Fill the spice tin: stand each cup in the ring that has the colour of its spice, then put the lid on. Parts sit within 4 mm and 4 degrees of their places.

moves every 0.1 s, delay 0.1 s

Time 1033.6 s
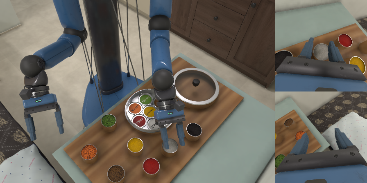C553 R427675336522559422404500472078e431666455 L532689334518558420403500478045e523659461

L499479508
L499489508
L499501506
L499504503
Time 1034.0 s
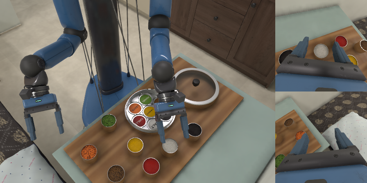C553 R427675336522559422404500472078e431666455 L531683337518558420403500478078e523659463

L500502501
hold
hold
L500506498
L501513495
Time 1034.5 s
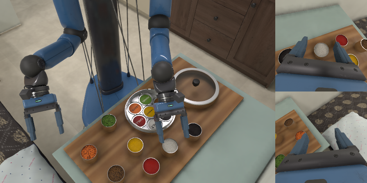C553 R427675336522559422404500472078e431666455 L531683338518558420403500478078e523660464

L501514493
L501512494
L501509496
L501506497500500500467
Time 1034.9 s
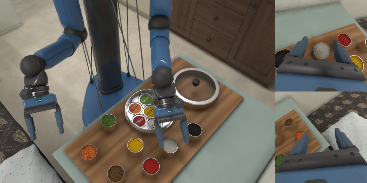C553 R427675336522559422404500472078e431666455 L532689335518558421403500478078e523659462

L500503499
L500502500
hold
hold
